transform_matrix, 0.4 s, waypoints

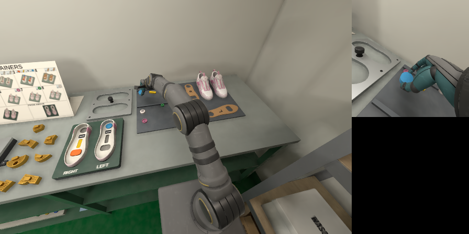R 686 213 908, 17 38 -91, 98 6 21, 18, tips 13 19 104, 12 60 105, 5 38 54. Base. Head -12 48. Camera 17 143 1391, 65 -14 -74, -21 -98 0
matrix: -0.128 0.977 0.170 0.686 0.924 0.055 0.377 0.213 0.359 0.206 -0.910 0.908; gripper: 0.018; thumb: 0.013 0.019 0.104; index: 0.012 0.060 0.105; middle: 0.005 0.038 0.054
base: 0.000 0.000 0.000
head: -0.209 0.839

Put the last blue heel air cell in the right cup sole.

matrix: -0.229 0.950 0.211 0.631 0.914 0.136 0.382 0.360 0.334 0.281 -0.900 0.910; gripper: 0.002; thumb: 0.014 0.026 0.103; index: 0.014 0.054 0.104
